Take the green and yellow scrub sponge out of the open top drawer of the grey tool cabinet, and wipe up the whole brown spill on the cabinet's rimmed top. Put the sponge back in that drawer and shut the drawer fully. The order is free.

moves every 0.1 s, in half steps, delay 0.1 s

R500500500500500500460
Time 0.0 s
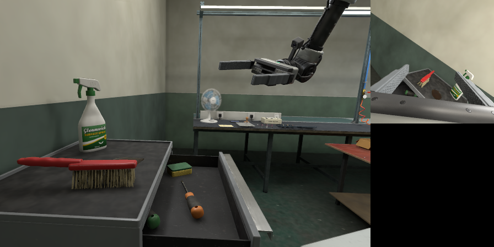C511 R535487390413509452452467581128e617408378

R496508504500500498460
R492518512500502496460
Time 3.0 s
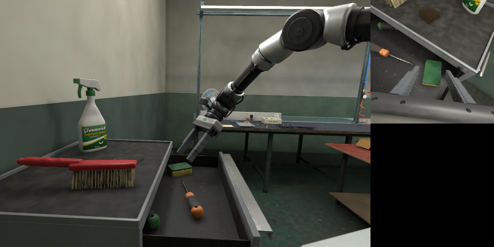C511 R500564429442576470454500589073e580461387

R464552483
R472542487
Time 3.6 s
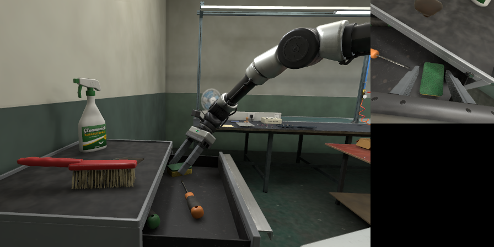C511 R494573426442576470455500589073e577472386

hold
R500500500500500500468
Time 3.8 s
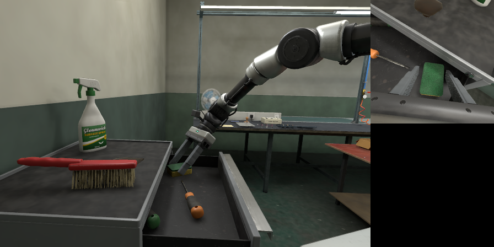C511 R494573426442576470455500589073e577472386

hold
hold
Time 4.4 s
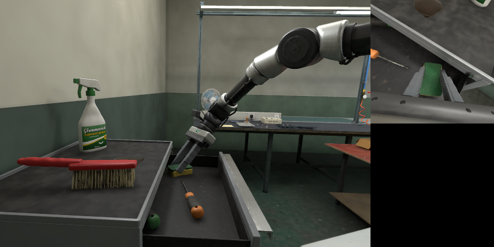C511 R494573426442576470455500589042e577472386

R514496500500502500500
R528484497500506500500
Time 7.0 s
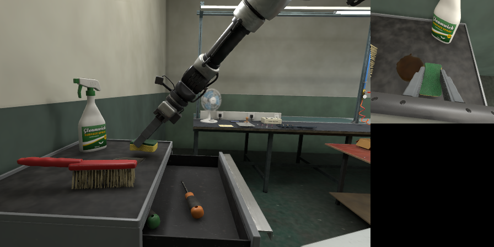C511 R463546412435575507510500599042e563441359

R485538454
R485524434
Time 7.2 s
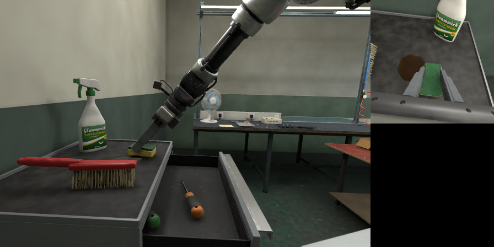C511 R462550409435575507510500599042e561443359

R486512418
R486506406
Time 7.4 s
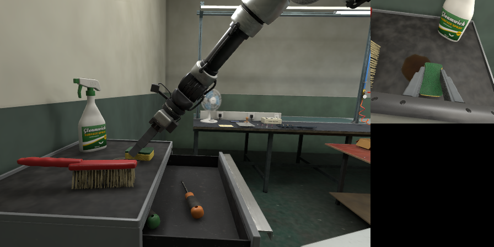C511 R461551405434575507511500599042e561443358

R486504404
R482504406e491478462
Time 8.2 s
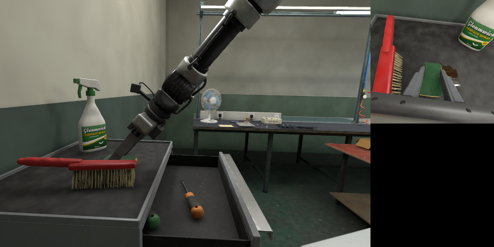C511 R451552388435575507510500599042e557442348

R508502596500502500500
R506502596
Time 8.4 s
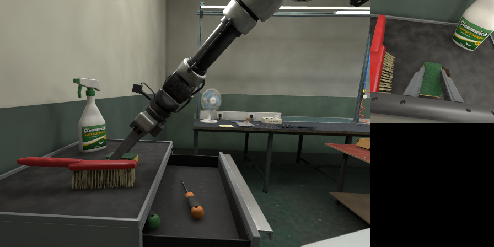C511 R451552395435575506510500599042e556445350

R490504582
R465502557
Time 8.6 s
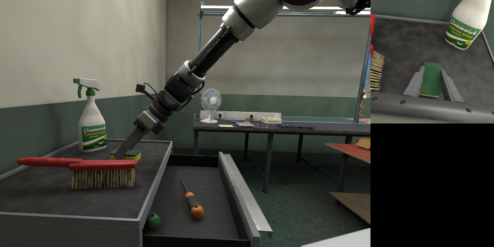C511 R452551402434575507511501599042e557448353

R452502515
R455502469
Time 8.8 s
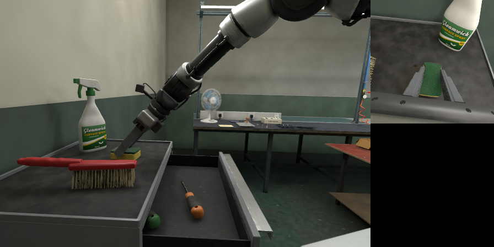C511 R449552407435575507511501599042e556453355

R467502435
R478504414
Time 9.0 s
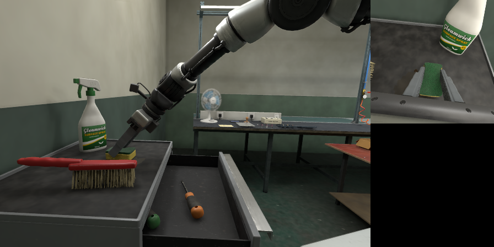C511 R445552404435575507511500599042e555457353

R484504408
R488502406
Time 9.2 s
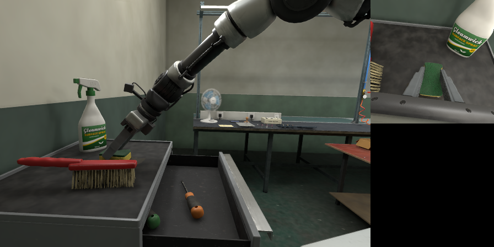C511 R443552395434575507511500599042e553454348

R498498420
R515492446e503454472
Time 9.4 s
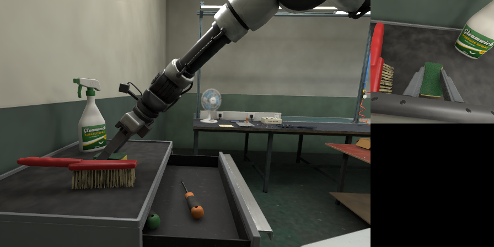C511 R443552389434575508511500599042e553452346

R544480477
R576462502
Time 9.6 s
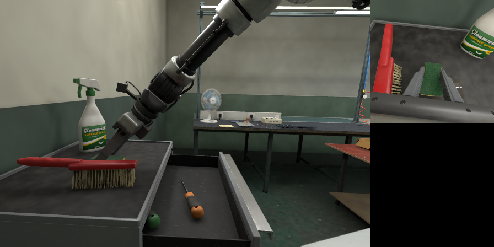C511 R444551385434575507511500599042e553449343

R604448522
R621444530
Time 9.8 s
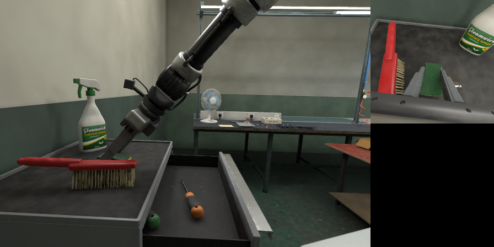C511 R453547386434575508512500599042e558437347

R627452538
R631462545e577418544
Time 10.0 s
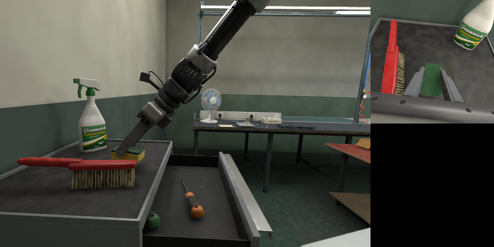C511 R460543388434575508512500599042e561432349

R631476555e569436537
R629488561
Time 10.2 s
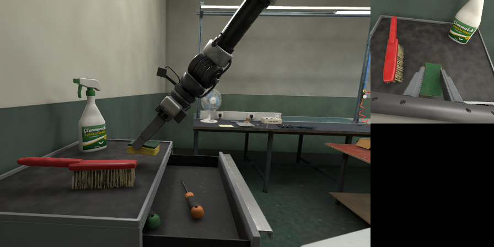C511 R473540393434575507511500599042e571422355

R625504572
R618520578
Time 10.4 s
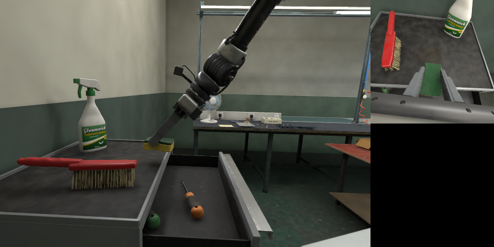C511 R481539397434575507511500599042e573420357

R602542584
R580566588
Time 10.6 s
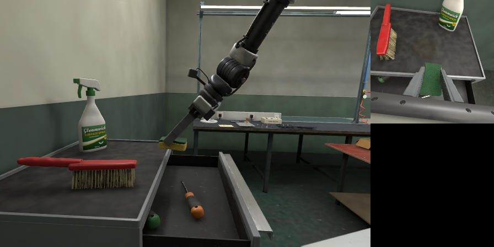C511 R491541404434575507511500599042e577419360

R556588589
R532604587
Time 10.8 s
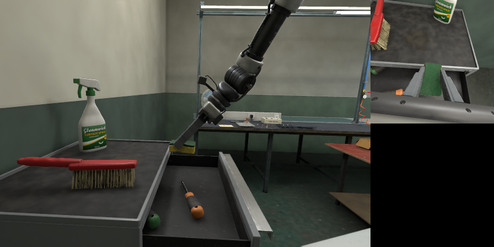C511 R497546411435575507511500599042e579421365

R514612582e481608560
R505612574
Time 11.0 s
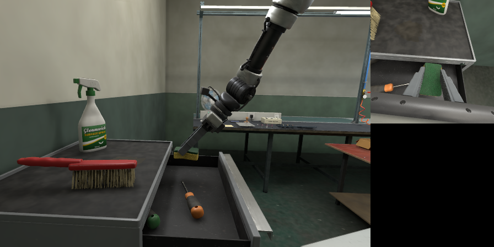C511 R500555419435575507511500599042e579428371

R501598558
R501576536
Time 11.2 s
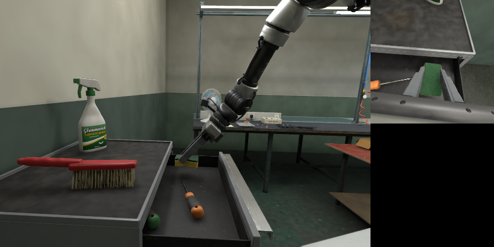C511 R500565425435576507511501599042e577438376

R500550516
R500526506
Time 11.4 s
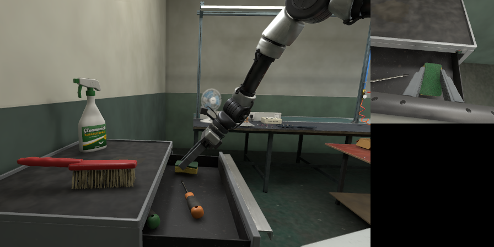C511 R500571428435575507511501599042e576445379

hold
hold
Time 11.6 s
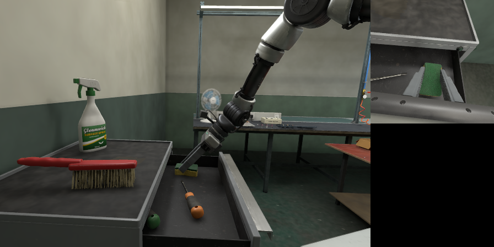C511 R500573428435575507511500599042e576448380

hold
R500502498500500500531
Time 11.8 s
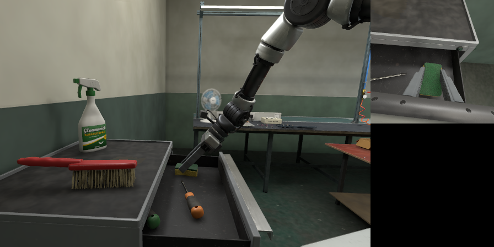C511 R500573428435575507511500599042e576448380

hold
hold
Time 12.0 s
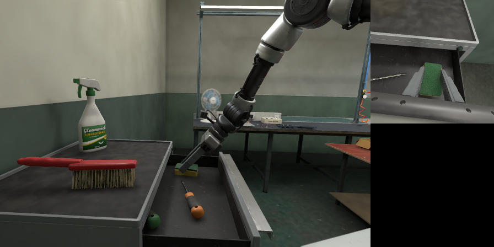C511 R500573428435575507511500599055e576448380

R500500500
hold
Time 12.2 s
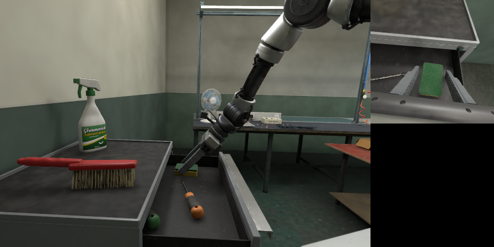C511 R500573428435575507511500599073e576448380

hold
R504492500
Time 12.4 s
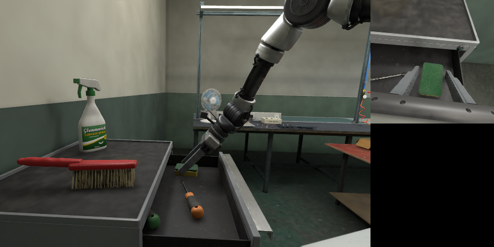C511 R500573428435575507511500599073e576448380

R514480500
R532458495
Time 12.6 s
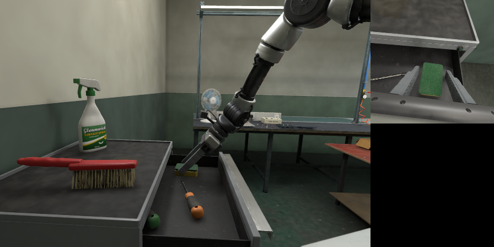C511 R500573428435575507511500599073e576448380

R554434493500498500500
R580422484e538408485
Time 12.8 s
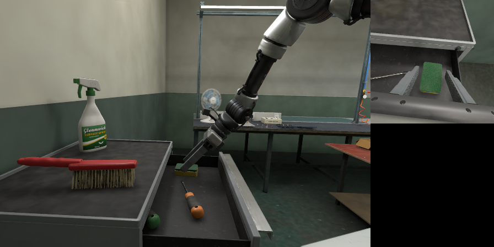C511 R503569427434575507511500599073e577445380

R602424478500496498500
R615438468
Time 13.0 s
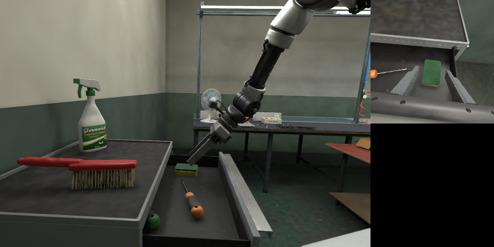C511 R510562427434575507510500599073e580438379

R623454462500494498500
R629466459498494498500
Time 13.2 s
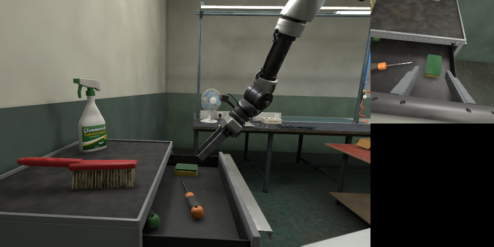C511 R519557424435576507510500600073e584430378

R631472455498492498500
R627490449
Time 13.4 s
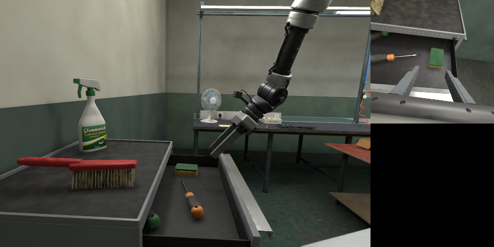C511 R530554421435576505508500600073e589424378

R619516442500494498500e534480507
R599546434498494498500
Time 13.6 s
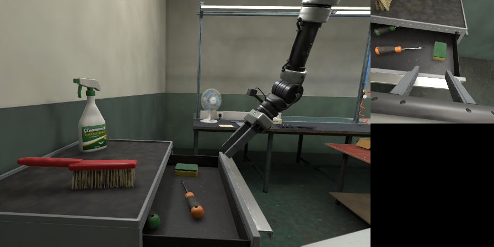C511 R541553417435576504506500600073e594420378

R575570431
R543574439
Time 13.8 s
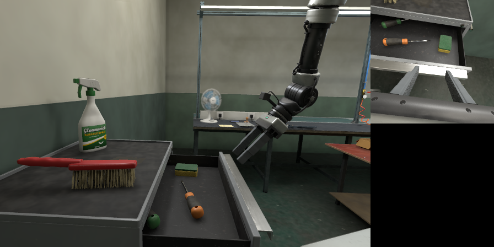C511 R549557412435576503505500600073e596419379

R507564454500498500500
R475540472
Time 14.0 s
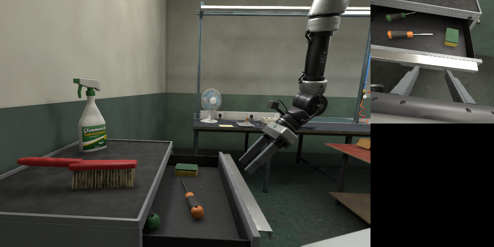C511 R552563407436576502504500600073e596423382

R454520489
R436506499
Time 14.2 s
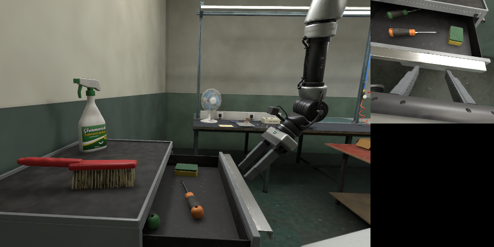C511 R550567404435576502504500600073e594426383

R416502504
R396502504
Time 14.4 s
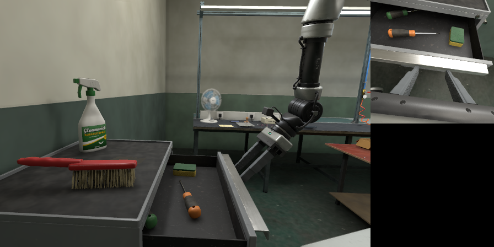C511 R546567404436576502503500600073e592427382

R388500504500500500500
R386500504e455514475
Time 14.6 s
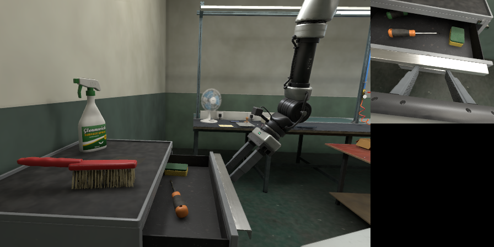C511 R537567405436577502503500600073e589428381

R386498504e458516477
R386498504e460520479
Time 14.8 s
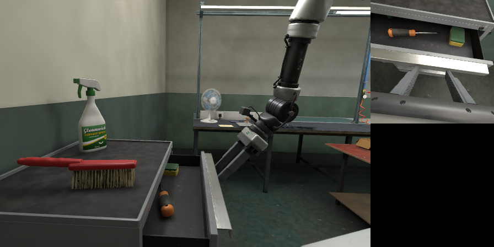C511 R528567405436577502503500600073e586429379

R388498504e464522483
R392498504
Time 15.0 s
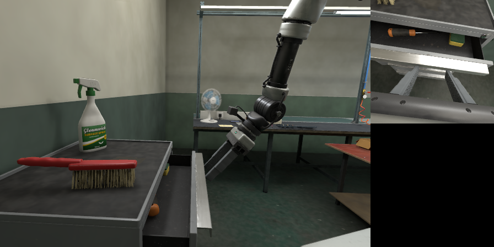C511 R519567405436577502503500600073e582430377

R400498504
R414498504
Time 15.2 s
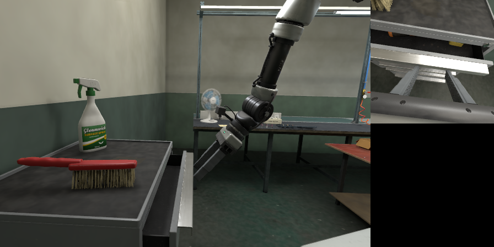C511 R510567405436577502503500600073e580432376

R432498503
R446498503
